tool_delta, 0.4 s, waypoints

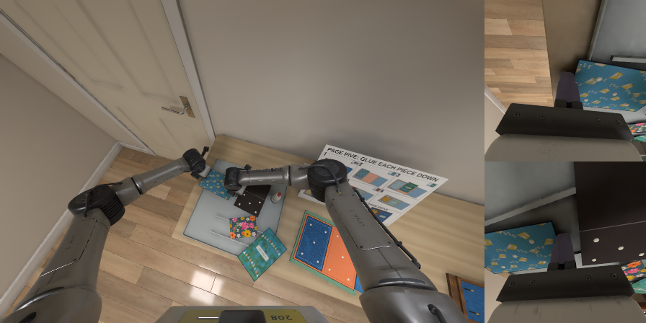R -32 783 199, 1 100 0, 90 -1 -44, 0. L -201 783 280, -1 100 0, 90 1 -44, 0. Base. Head 0 66. Camera 803, 0 91 41, 100 0 0

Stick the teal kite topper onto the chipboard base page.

R499497477501500500500 L500503478499500500500 B500500500
